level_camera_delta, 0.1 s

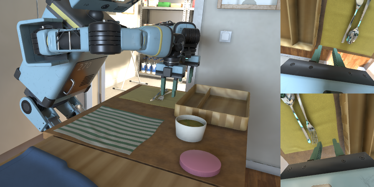R 130 279 936, -1 100 1, 90 1 -44, 35. L 232 260 1116, -1 100 0, -91 -1 42, 35. Base. Camera 1129, 1 29 96, 100 -5 0

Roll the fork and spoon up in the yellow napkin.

R508517479500500500500 L501531494500501500500 B500500500
